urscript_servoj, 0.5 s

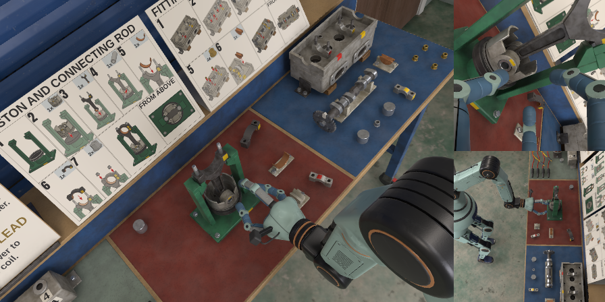R joints 5 37 128 -5 -72 61, 587 -33 114, 98 0 -20, 10 -86 50, 56, tips 0 -36 147, 31 18 147, -31 18 146. Torso joints 274. Base. Camera 269 166 863, 49 -27 -83, -69 -71 -17
servoj([0.0870, 0.6509, 2.2411, -0.0913, -1.2584, 1.0616])
rq_move(154)
set_thumb([0.000, -0.036, 0.147])
set_index([0.031, 0.018, 0.147])
set_middle([-0.031, 0.018, 0.146])
set_torso([0.274])
set_base([0.000, 0.000, 0.0000])

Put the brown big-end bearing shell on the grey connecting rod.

servoj([0.0873, 0.6355, 2.2666, -0.0819, -1.2603, 1.0608])
rq_move(168)
set_thumb([0.000, -0.029, 0.147])
set_index([0.025, 0.015, 0.147])
set_middle([-0.026, 0.015, 0.147])
